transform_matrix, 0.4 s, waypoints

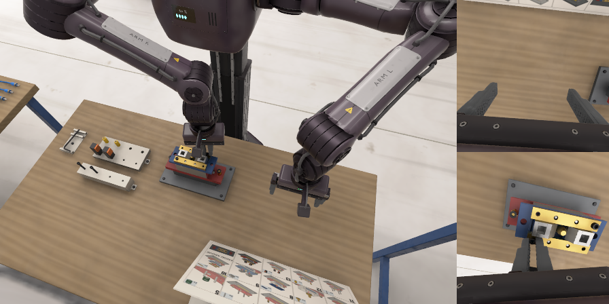R 351 81 149, 0 -1 -100, 30 -95 1, 9. L 423 362 172, 0 0 -100, 1 -100 0, 110. Base. Camera 709 287 857, -46 -18 -87, -31 95 -3
right matrix: 0.955 0.297 0.002 0.351 0.297 -0.955 -0.005 0.081 0.001 0.005 -1.000 0.149; gripper: 0.009
left matrix: 1.000 0.006 -0.001 0.423 0.006 -1.000 -0.001 0.362 -0.001 0.001 -1.000 0.172; gripper: 0.110
base: 0.000 0.000 0.000

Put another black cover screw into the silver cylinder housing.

right matrix: 0.994 -0.105 -0.002 0.351 -0.105 -0.994 -0.007 0.084 -0.001 0.007 -1.000 0.150; gripper: 0.000
left matrix: 1.000 0.016 0.000 0.423 0.016 -1.000 0.000 0.361 0.000 0.000 -1.000 0.172
base: 0.000 0.000 0.001
